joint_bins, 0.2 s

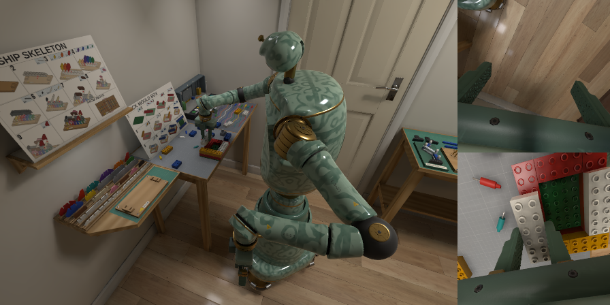R joints 58 44 -57 111 107 -125 25, 455 -219 84, 1 0 -100, -97 25 -1, 31. L joints -62 54 56 135 101 -101 44, 215 469 84, 0 0 -100, 0 100 0, 110. Torso joints 280. Base. Camera 227 824 792, 8 -79 -61, -100 -10 0

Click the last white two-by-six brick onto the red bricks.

126 131 128 132 127 130 128 0 128 128 128 128 128 128 128 255 128 128 128 128
